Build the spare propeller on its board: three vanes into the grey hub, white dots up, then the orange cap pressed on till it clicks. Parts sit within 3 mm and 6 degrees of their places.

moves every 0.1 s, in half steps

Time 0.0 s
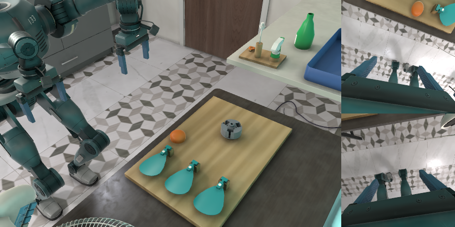C539 R398636430499600500445500417110e339592386 L462630484500600501444501417110e453585557

hold
B502502497
B507506490
B514511481
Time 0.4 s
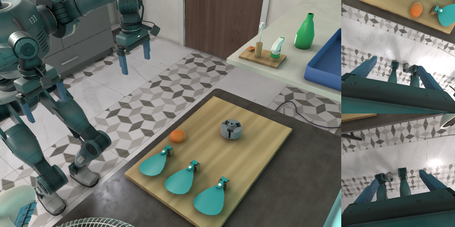C539 R399636429499600500443500418110e339592386 L464630482500600501443501418110e455585556

B522517471
B529522462
B534526455
B539529449
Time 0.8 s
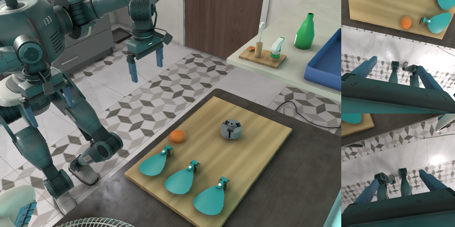C539 R405636423499600500434500425110e340592387 L475630467500600501433501425110e473585543

B542532444
B545533441
B545533440
B545533441
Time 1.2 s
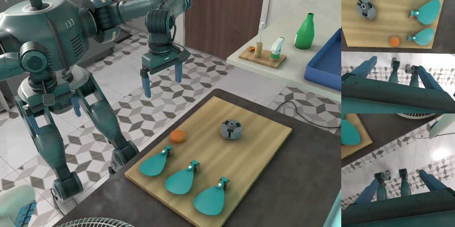C539 R412636412499600500422500438110e341592389 L489630444500600501421501438110e500585519

B543532443
B540530447
B536527452
B530523459
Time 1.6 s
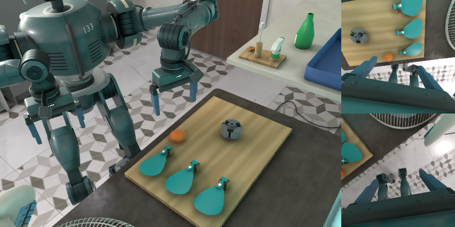C539 R417636402499600500413500451110e343592390 L498630421500600501413501451110e521585493

B524518467
B517514476
B510508486
B504503495
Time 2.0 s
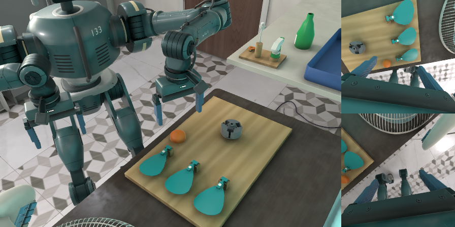C539 R418636398499600501410500456110e344592391 L500631412500600501410501457110e529585480

hold
hold
hold
hold
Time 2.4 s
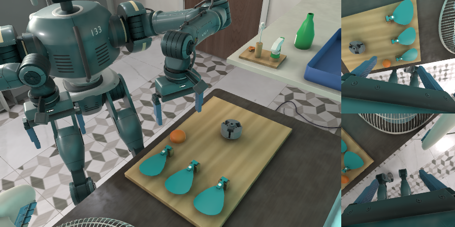C539 R418636398499600500410500456110e344592391 L500630412500600501410501457110e529585480

L497508503497508499460
L494516506496518499460
L487530511493534498460
L480544515489550497460
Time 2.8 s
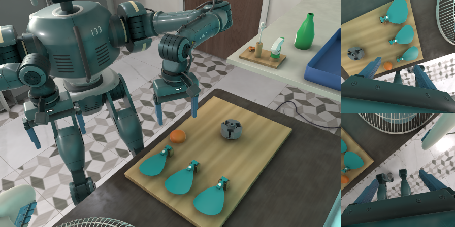C539 R418636398499600500410500456110e344592391 L498635414501600496403500474084e531587481

L474556519485562499460
L473560521483568499460e520532529
L473562521484572501460e522534535
L471562522484572503464e519536534
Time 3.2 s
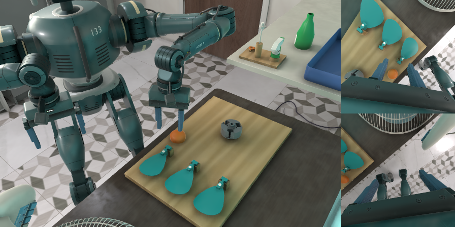C539 R418636398499600500410500456110e344592391 L492648418496599485403500526048e535594488

L473564521485566507500
L476566518487560506500
L485566511491542505500
L492562507497524503500
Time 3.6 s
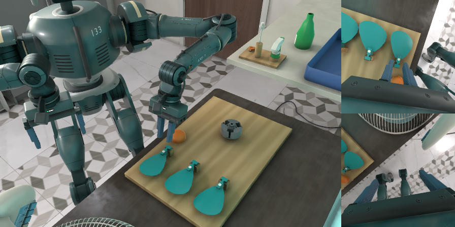C539 R418636398499600500410500456110e344592391 L487663421485597480420500560026e538603493

L497546503499510503500
L498528501
L500512500
hold
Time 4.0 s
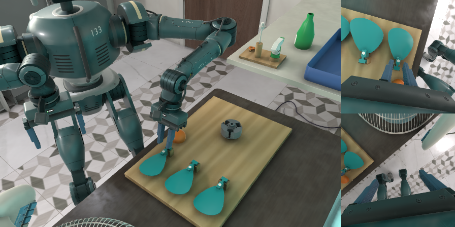C539 R418636398499600500410500456110e344592391 L487668422484597480422500562026e538606493

hold
hold
L500500500
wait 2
L495522497
L492540496500502500500
L495540497
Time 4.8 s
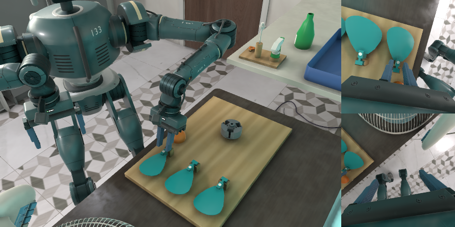C539 R418636398499600500410500456110e344592391 L486671421484597481422499562026e538608492

L498526501e499506496
L500516500e499496496
L500510500e500502500
Le500504500
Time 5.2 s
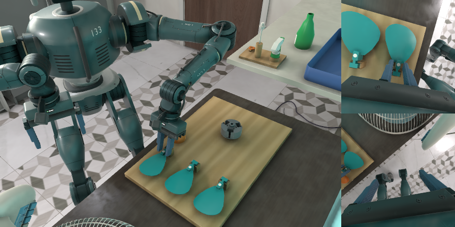C539 R418636398499600500410500456110e344592391 L486676421484597481422500563026e538609492

hold
L500500500500500500474
hold
hold
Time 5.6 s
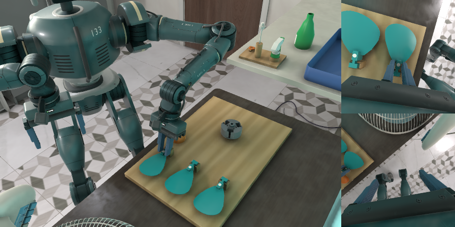C539 R418636398499600500410500456110e344592391 L486677421484597481422500562020e538609492

hold
hold
hold
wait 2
L500486500
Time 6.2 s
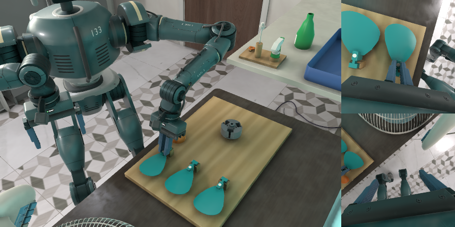C539 R418636398499600500410500456110e344592391 L486676421484597481422500563012e538609492

L500470500
L500446500
L503430501500502500500
L516436512500516500500
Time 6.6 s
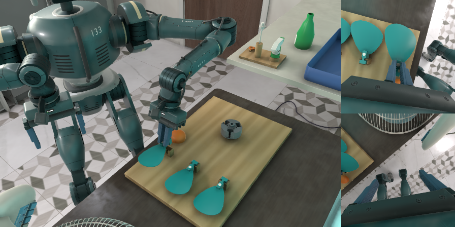C539 R418636398499600500410500456110e344592391 L486664422484597481423500564012e538605493

L535456523500534500500
L556478537498554501500
L570494547498568501500e513502565
L576500553498574501500e509504560
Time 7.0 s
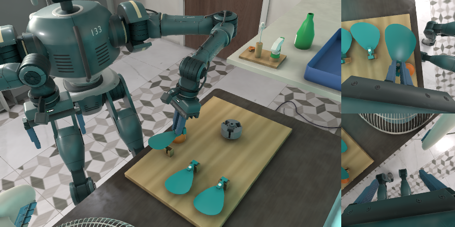C539 R418636398499600500410500456110e344592391 L497660429477596487450500587012e540605504

L577502555500576500500e504502551
L578502555500578500500
L578500555500580500500
L578498555500580500500
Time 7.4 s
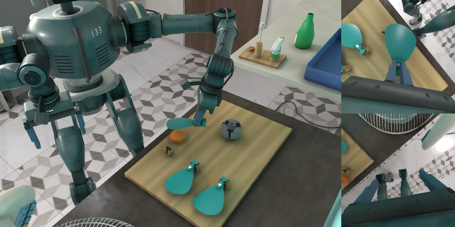C539 R418636398499600500410500456110e344592391 L516660442472596504513500599012e541606514

L578500555500578500500
L576502553500576500500
L573502550500572500500e499494515
L562504541500560500500
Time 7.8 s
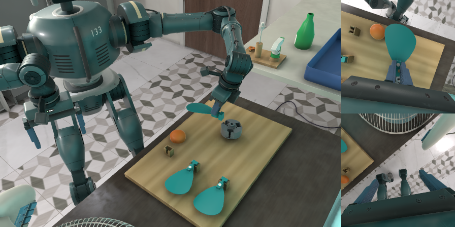C539 R418636398499600500410500456110e344592391 L532660454477596518562500578012e541606518

L545510530502546499500
L525518519502528499500
L511520507500512500500
L503516501
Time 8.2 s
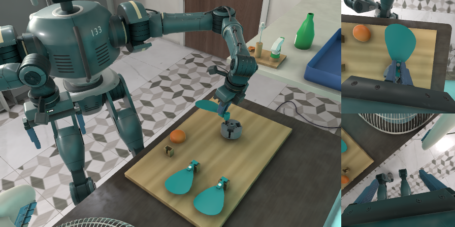C539 R418636398499600500410500456110e344592391 L536664457480595522575500566012e541606519

L502510499
L500504500499500498500
L500502500
hold
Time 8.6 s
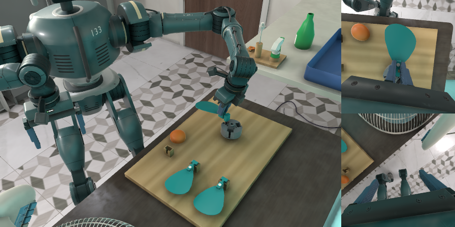C539 R418636398499600500410500456110e344592391 L536665457481596522575500566012e541607520

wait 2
L500502500
L500506500500502500500
L500510500
L498514501
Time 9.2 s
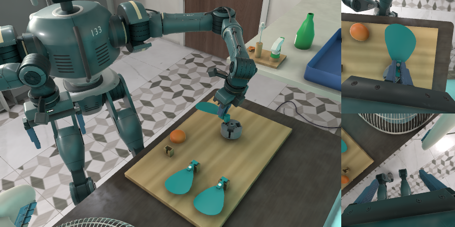C539 R418636398499600500410500456110e344592391 L537666457481596522575500566012e541607519

L500516500
L500514500
L500508500
L500504500
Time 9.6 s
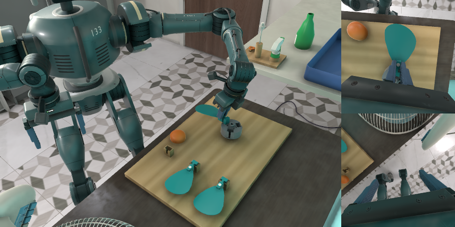C539 R418636398499600500410500456110e344592391 L536669457481596522575500566012e541608519

hold
hold
L500512500
L500524500
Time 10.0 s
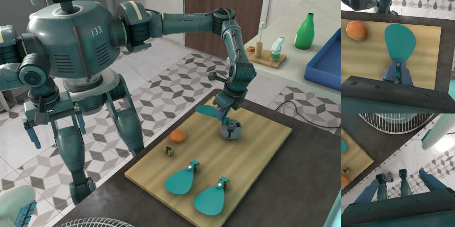C539 R418636398499600500410500456110e344592391 L536670457481596522575500566012e541608519

L500526500
L499518498500500500513
L500510500
hold
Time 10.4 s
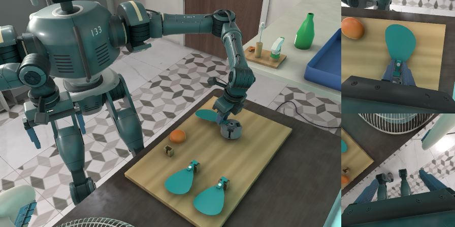C539 R418636398499600500410500456110e344592391 L536674457481596522575500566024e541609518

L500500500
hold
hold
L500486500
L499472498500498500500
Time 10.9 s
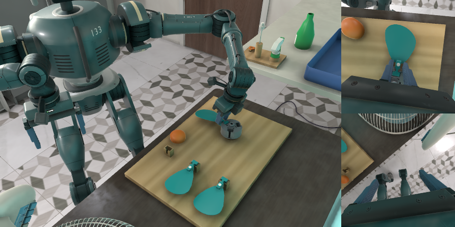C539 R418636398499600500410500456110e344592391 L536674457481596522575500566025e541609519

L495458491500492500500
L488452483500482500500
L478466463500464500500
L467486443500446500500
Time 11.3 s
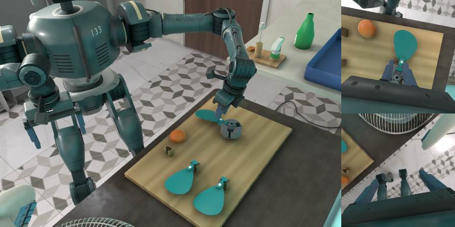C539 R418636398499600500410500456110e344592391 L534664453478596519565500576025e541607517

L460498429500434500500e500494462
L459500423500426500500e500494462
L457500424500424500500e499498463
L457500424499426498500e494500462
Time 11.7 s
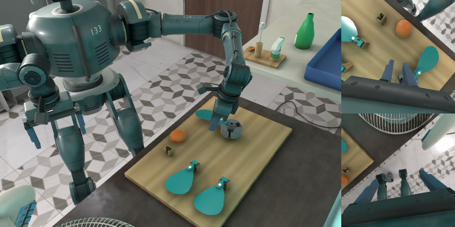C539 R418636398499600500410500456110e344592391 L525664437473596506518499598025e541607508

L456498422499426498500e495498459
L457498424499424498500e494496462
L457498424500424500500e492494454
L457500424500426500500
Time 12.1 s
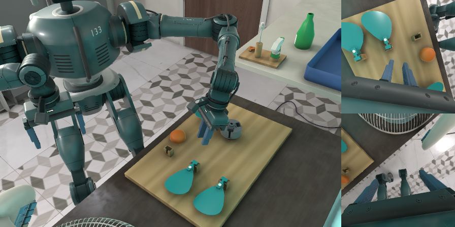C539 R418636398499600500410500456110e344592391 L516664420476597491463500593025e540606499

L460500429500430500500
L463504438500438500500
L473518454500452500500
L481534468500468500500
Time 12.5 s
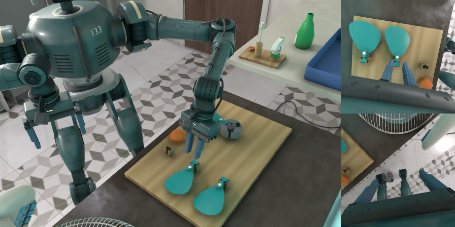C539 R418636398499600500410500456110e344592391 L508666407483597481426500567025e537606489

L493534483500484500500
L498524494
L500514500
L501506502500500500500
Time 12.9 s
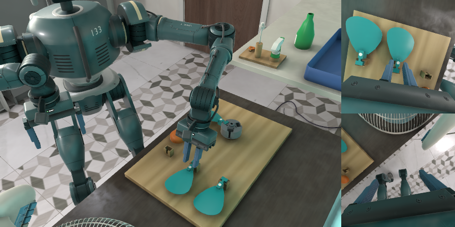C539 R418636398499600500410500456110e344592391 L507671404484597480421500562025e536608487

hold
L500498500
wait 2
L500500500
hold
L500502500
L498508501
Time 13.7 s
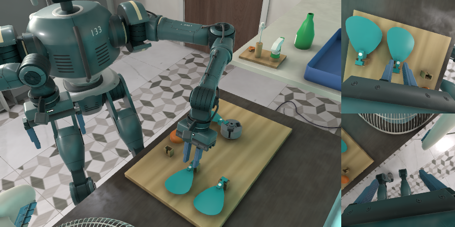C539 R418636398499600500410500456110e344592391 L507671404484597480421500562025e536608487

L497514499e499498496
L497520499
L500520500
L501518502
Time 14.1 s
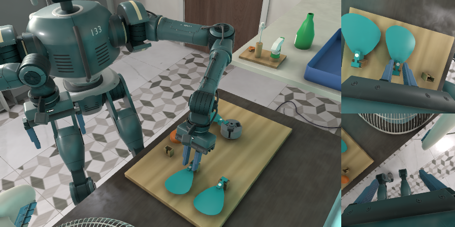C539 R418636398499600500410500456110e344592391 L507675404484597480421500562025e536609486

L503510501
hold
L500502500
L500500500500500500475
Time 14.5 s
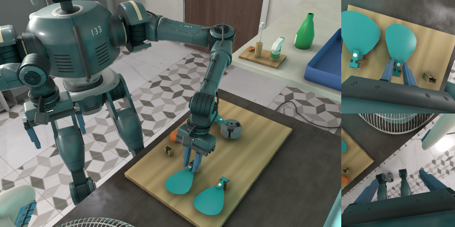C539 R418636398499600500410500456110e344592391 L507677404484597480421500562025e536609486

L500500500
hold
hold
hold
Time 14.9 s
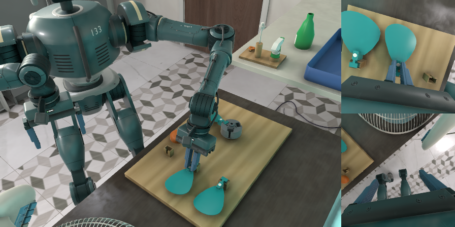C539 R418636398499600500410500456110e344592391 L507677404484597480421500562012e536609486

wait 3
L500488500
L500472500
L498450501
L501434502
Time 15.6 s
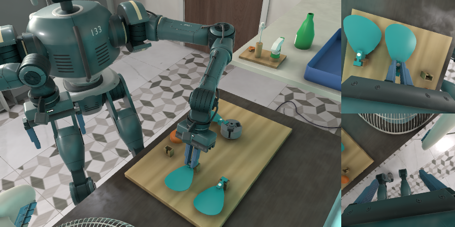C539 R418636398499600500410500456110e344592391 L507673404484597480421500562012e536607487

L514434512500498500500
L530448528500492500500
L551470549499486503500e519484565
L567490565499480503500
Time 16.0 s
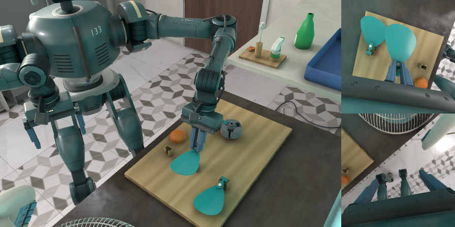C539 R418636398499600501410500456110e344592391 L513660410485597479418500557012e538603495

L576500574499478503500
L579500576498478501500
L578500574498478501500
L574502569498478501500
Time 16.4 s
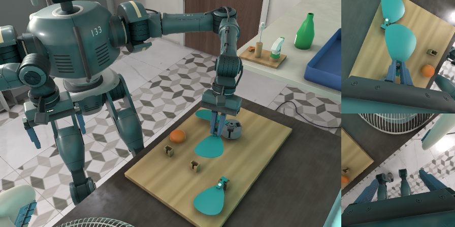C539 R418636398499600500410500456110e344592391 L528659425488596475410500545012e541605515

L563506558498482501500
L548512544498488501500
L526516523500492500500
L509518510
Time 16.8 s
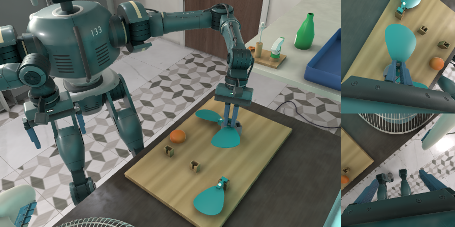C539 R418636398499600500410500456110e344592391 L540661436490596472406500534012e540606526

L503516501
L500510500
L500504500
hold
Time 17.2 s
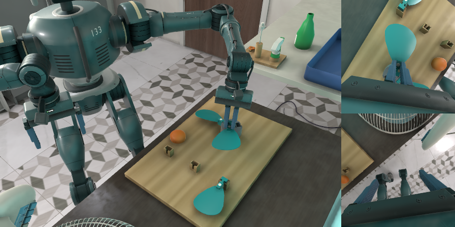C539 R418636398499600500410500456110e344592391 L540664437491596473406500533012e540607526

hold
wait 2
L501504497
L501508497498502501500
L502512499
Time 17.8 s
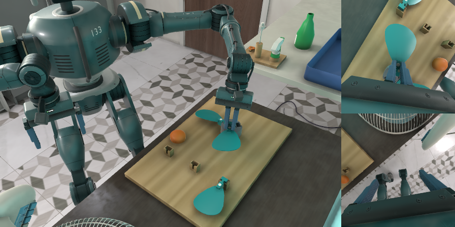C539 R418636398499600500410500456110e344592391 L540665436490596472406500534012e540607526

L501514502500500500500
L500516500
L499516498
hold
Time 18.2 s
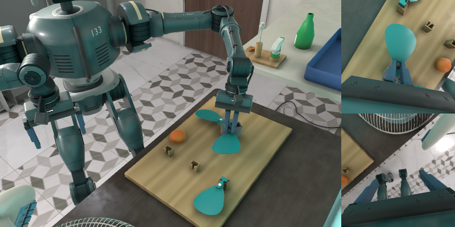C539 R418636398499600500410500456110e344592391 L541669436490596472406500533012e540608526

hold
L498500501
hold
hold
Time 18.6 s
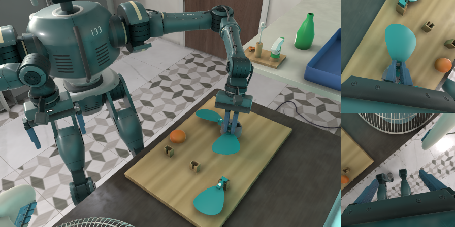C539 R418636398499600500410500456110e344592391 L540669436490596472406500533012e540608526

L500514500
L500526500
L500526500e503498497
L500518500500500500513
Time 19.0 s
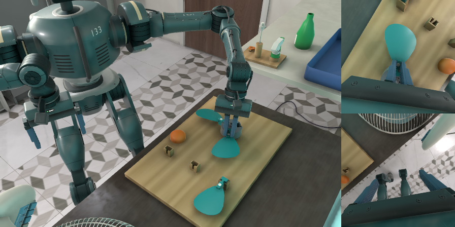C539 R418636398499600500410500456110e344592391 L540673436490596472406500533012e540608525

hold
hold
hold
hold
hold
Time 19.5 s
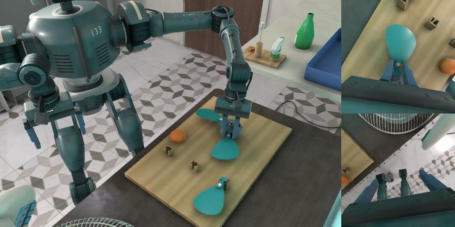C539 R418636398499600500410500456110e344592391 L540674436490596472406500533025e541608525

L500490500
L499476498
L499458490500502500500
L495452477500506500500
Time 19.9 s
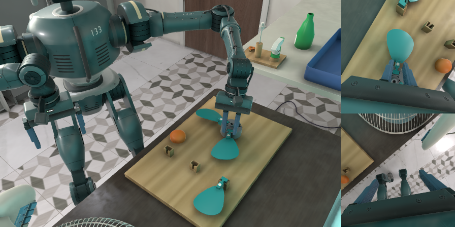C539 R418636398499600500410500456110e344592391 L540667435490596472406500534025e541607525

L485466448502510499500
L479484421502514499500
L475496403502518499500
L473500397502520499500e489494386
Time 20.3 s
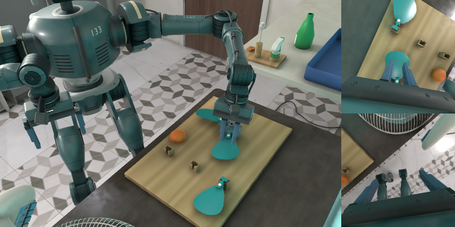C539 R418636398499600500410500456110e344592391 L536664417487596475411499545025e541606509

L471500398503520497500e480494385
L473500397501520497500e471498390
L475500401501518497500e463500396
L478504411501516497500
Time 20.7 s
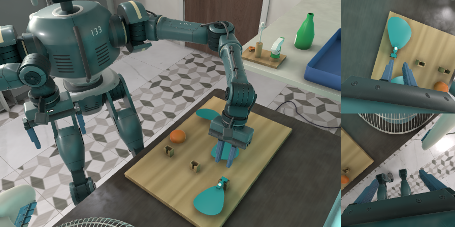C539 R418636398499600500410500456110e344592391 L530664396485597480418499557025e535605484

L483520434499512498500
L488534457499508498500
L496534480
L500524494
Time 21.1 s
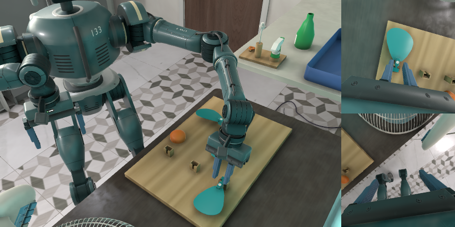C539 R418636398499600500410500456110e344592391 L528670388485597481421500562025e529609472

L503512501
hold
hold
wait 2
L499508498
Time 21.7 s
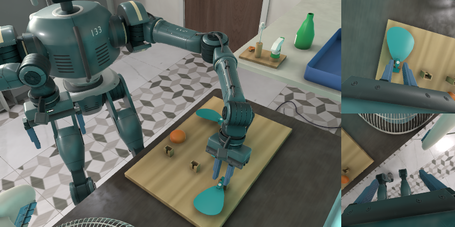C539 R418636398499600500410500456110e344592391 L528671388485597480421500561025e529609473

L499518498500502500500
L499522498
L500520500
L500516500
